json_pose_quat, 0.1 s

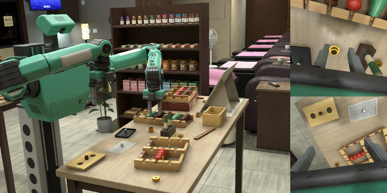R 489 -109 271, 0 0 -100, 0 100 0, 110. L 455 303 94, 0 0 -100, 98 20 0, 41. Base. Camera 1425 -1106 608, -57 78 -24, 81 58 -5
{"right": {"position": [0.489, -0.109, 0.271], "rotation": [0.001, 0.000, -1.000, 0.001], "gripper": 0.110}, "left": {"position": [0.455, 0.303, 0.094], "rotation": [0.002, 0.632, 0.775, -0.001], "gripper": 0.041}, "base": [0.000, 0.000, 0.000]}

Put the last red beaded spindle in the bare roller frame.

{"left": {"position": [0.452, 0.360, 0.094], "rotation": [0.001, 0.638, 0.770, 0.003]}}
